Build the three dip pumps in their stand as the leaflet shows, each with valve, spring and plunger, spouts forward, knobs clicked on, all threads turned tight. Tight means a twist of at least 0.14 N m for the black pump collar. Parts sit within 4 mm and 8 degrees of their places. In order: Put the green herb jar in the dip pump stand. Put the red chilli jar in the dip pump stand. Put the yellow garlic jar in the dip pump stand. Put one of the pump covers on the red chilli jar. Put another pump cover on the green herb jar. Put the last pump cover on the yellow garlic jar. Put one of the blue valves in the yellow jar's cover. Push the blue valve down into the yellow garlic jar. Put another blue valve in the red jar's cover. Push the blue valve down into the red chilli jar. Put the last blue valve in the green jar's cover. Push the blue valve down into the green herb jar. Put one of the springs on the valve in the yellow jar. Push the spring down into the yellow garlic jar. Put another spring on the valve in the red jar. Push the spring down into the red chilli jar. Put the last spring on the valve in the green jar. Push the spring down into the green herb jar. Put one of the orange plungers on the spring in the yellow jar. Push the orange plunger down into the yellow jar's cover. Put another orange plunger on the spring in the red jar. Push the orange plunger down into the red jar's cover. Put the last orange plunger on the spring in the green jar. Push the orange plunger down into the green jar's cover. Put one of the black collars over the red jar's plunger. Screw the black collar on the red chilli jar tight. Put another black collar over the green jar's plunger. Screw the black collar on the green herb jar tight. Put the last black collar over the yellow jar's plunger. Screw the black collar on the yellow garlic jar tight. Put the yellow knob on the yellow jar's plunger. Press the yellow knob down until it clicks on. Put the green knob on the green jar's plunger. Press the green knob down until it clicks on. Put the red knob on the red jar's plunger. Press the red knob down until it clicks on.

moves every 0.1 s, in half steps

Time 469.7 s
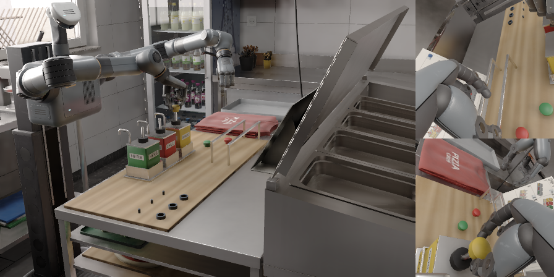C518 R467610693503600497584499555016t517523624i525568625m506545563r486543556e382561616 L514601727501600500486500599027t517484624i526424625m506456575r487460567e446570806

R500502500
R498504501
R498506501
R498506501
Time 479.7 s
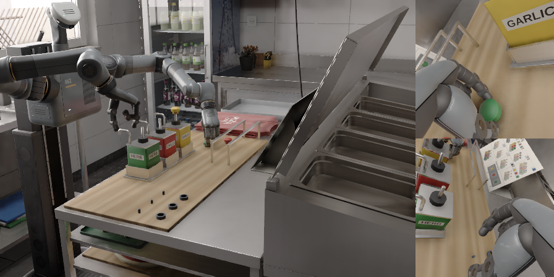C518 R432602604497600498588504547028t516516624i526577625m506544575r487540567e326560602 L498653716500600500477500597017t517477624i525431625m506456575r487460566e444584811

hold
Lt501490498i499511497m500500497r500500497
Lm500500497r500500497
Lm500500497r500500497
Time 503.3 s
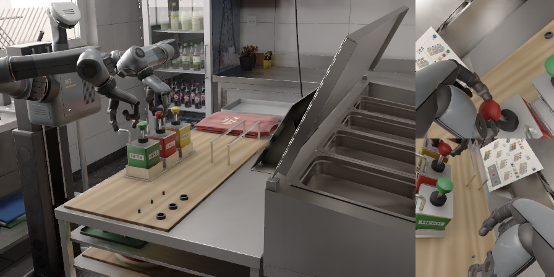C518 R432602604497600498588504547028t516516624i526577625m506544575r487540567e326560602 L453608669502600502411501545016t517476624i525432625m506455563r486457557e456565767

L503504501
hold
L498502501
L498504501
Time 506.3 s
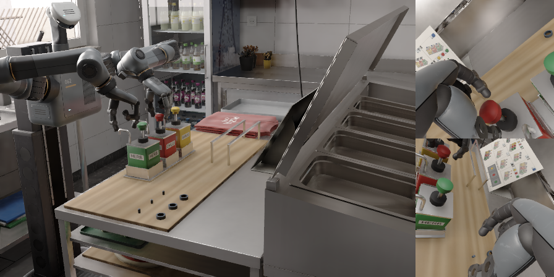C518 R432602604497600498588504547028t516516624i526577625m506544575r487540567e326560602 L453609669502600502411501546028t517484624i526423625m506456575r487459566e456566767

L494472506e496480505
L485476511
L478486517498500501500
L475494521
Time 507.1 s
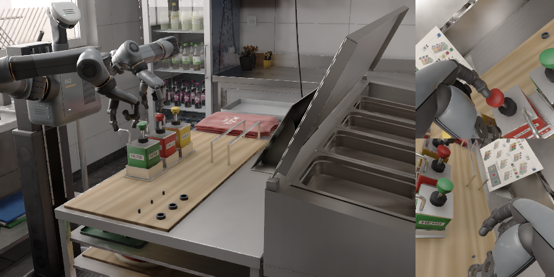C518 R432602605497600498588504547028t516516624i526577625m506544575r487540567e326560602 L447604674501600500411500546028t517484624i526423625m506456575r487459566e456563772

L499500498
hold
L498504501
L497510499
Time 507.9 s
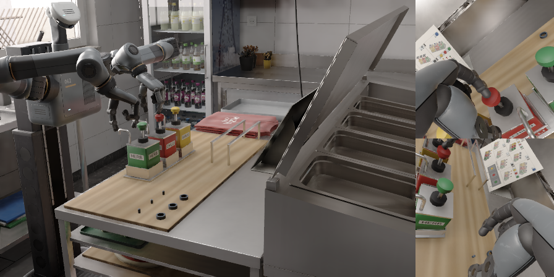C518 R432602604497600498588504547028t516516624i526577625m506544575r487540567e326560602 L446606673501600499411501546028t517484624i526424624m506456575r487459566e456564771

L500530507
L500536507i500499501
L500538504
hold
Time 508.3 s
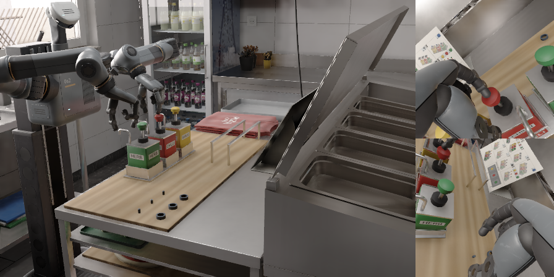C518 R431602605497600498588504547028t516516624i526577625m506544575r487540567e326560602 L446607674503600497411504545028t517484624i526424624m506456575r487459566e456565772

hold
hold
L504516500i500499502
L509494499
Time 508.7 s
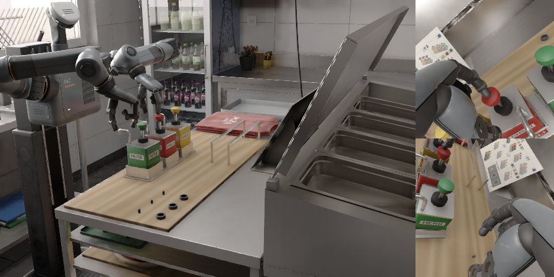C518 R431602605497600498588504547028t516516624i526577625m506544575r487540567e326560602 L445606674503600497411504545028t517484624i526423625m506456575r487459566e456565772

L525468507507508508500i500499501
L540444521505518504500e490476547
L552442546502528503500i500500499
L560456565502536503500i500501499
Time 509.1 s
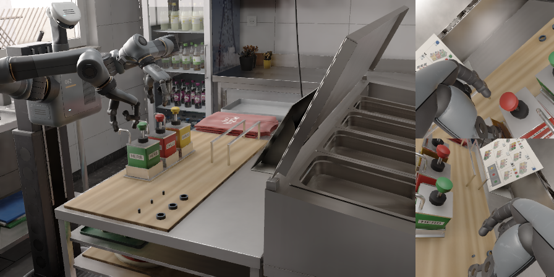C518 R432603604497600498588504547028t516516624i526577625m506544575r487540567e326560602 L453597678500600501417499556029t517484624i526422626m506456575r487459566e454562781

L567474572500538504500
L570482570499538503500
L572490569501538502500
L570496570501538502500
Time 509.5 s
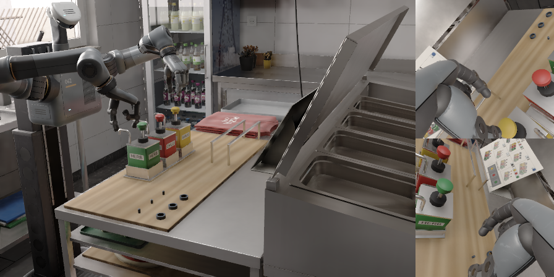C518 R432602605497600498588504547028t516516624i526577625m506544575r487540567e326560602 L468593694498600501437498577028t517484624i526423625m506456575r487459566e447563802

L570498573502540503500
L568498574501540502500e471500542
L567500572501538502500e479500528
L563504565501536502500e490504515
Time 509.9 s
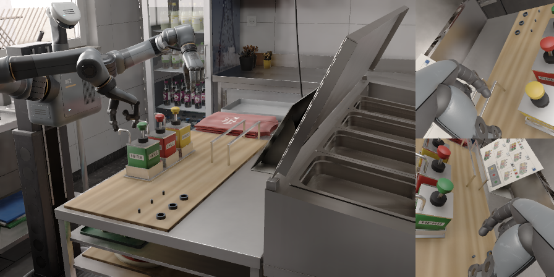C518 R432602605497600498588504547028t516516624i526577625m506544575r487540567e326560602 L483593710497600503462496592028t517484624i526423625m506456575r487459566e441564811

L544512544501528502500
L523520524503520501500
L508514509
L501504502500504500500
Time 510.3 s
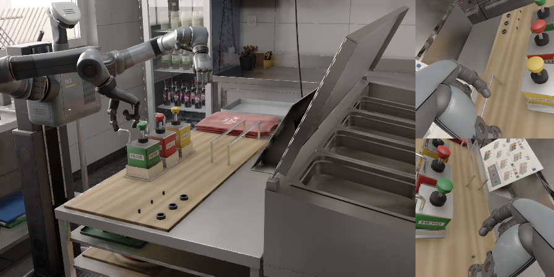C518 R432602604497600498588504547028t516516624i526577625m506544575r487540567e326560602 L490596716496600504476495597028t517484624i526423625m506456575r487459566e441566812

hold
hold
hold
hold
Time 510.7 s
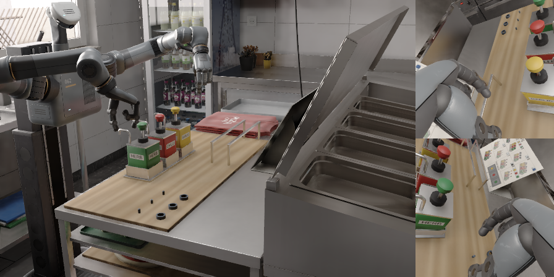C518 R432602604497600498588504547028t516516624i526577625m506544575r487540567e326560602 L490596716496600504477496597028t517484624i526423625m506456575r487459566e441566812

hold
hold
hold
hold
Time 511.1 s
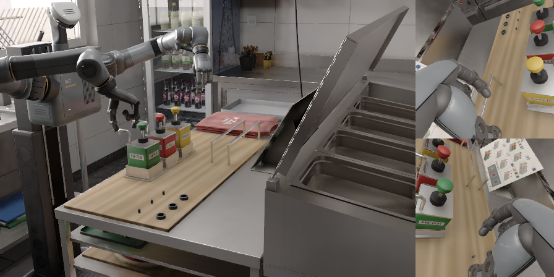C518 R432602604497600498588504547028t516516624i526577625m506544575r487540567e326560602 L490596716497600504477495597028t517484624i526423625m506456575r487459566e441566812

done
